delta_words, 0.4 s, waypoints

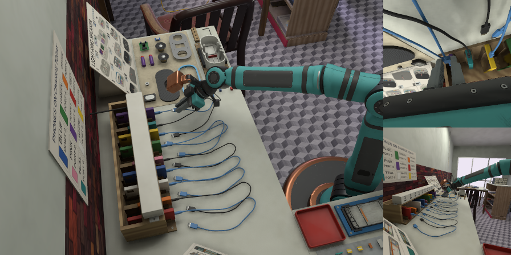R -79 1046 868, -72 69 -6, 8 0 -100, 15. Camera 1964, -2 81 59, 100 3 0

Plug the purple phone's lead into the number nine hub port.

R left 58 up 68 near 48 ccw 8 close 15
